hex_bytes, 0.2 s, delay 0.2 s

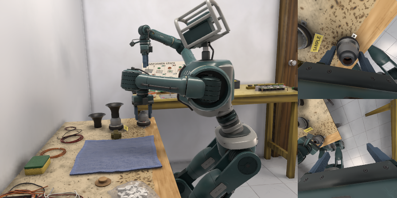R -23 103 1572, 0 100 0, 9 0 100, 110. L -46 370 1333, -1 100 0, 94 1 35, 66. Base. Camera 422, -1 20 98, 100 4 0

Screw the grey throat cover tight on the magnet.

8008008008008008000008037FB8008067F42C165F800800800
